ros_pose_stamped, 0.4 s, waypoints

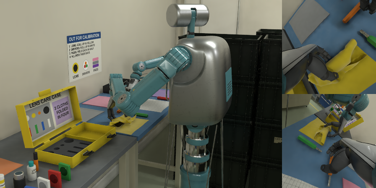R 448 -104 893, 0 0 -100, 17 99 0, 44, tips 15 18 124, 21 76 125, 4 76 125. L 415 111 855, -55 0 -83, -83 0 55, 58, tips 15 -11 125, 21 -84 126, 4 -84 126. Base. Camera -390 1664 1462, 39 -88 -26, -92 -40 1
right_pose: {position: {x: 0.4480, y: -0.1038, z: 0.8928}, orientation: {x: -0.085, y: -0.996, z: -0.001, w: 0.002}}
right_gripper: {position: 0.0437}
right_thumb: {thumb_x: 0.0148, thumb_y: 0.0175, thumb_z: 0.1239}
right_index: {index_x: 0.0212, index_y: 0.0762, index_z: 0.1253}
right_middle: {middle_x: 0.0036, middle_y: 0.0762, middle_z: 0.1255}
left_pose: {position: {x: 0.4152, y: 0.1105, z: 0.8550}, orientation: {x: 0.679, y: -0.676, z: -0.202, w: 0.204}}
left_gripper: {position: 0.0576}
left_thumb: {thumb_x: 0.0153, thumb_y: -0.0113, thumb_z: 0.1245}
left_index: {index_x: 0.0209, index_y: -0.0835, index_z: 0.1255}
left_middle: {middle_x: 0.0044, middle_y: -0.0844, middle_z: 0.1256}
base: {forward: 0.0000, left: 0.0000, turn_left: 0.000}

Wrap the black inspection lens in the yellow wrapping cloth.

right_pose: {position: {x: 0.4479, y: -0.1037, z: 0.8928}, orientation: {x: -0.085, y: -0.996, z: -0.001, w: 0.002}}
right_gripper: {position: 0.0440}
right_thumb: {thumb_x: 0.0149, thumb_y: 0.0176, thumb_z: 0.1239}
right_index: {index_x: 0.0212, index_y: 0.0764, index_z: 0.1252}
right_middle: {middle_x: 0.0037, middle_y: 0.0757, middle_z: 0.1254}
left_pose: {position: {x: 0.4116, y: 0.1106, z: 0.8521}, orientation: {x: 0.681, y: -0.678, z: -0.195, w: 0.195}}
left_gripper: {position: 0.0447}
left_thumb: {thumb_x: 0.0153, thumb_y: -0.0164, thumb_z: 0.1245}
left_index: {index_x: 0.0209, index_y: -0.0752, index_z: 0.1255}
left_middle: {middle_x: 0.0044, middle_y: -0.0763, middle_z: 0.1256}
base: {forward: -0.0001, left: 0.0000, turn_left: 0.000}
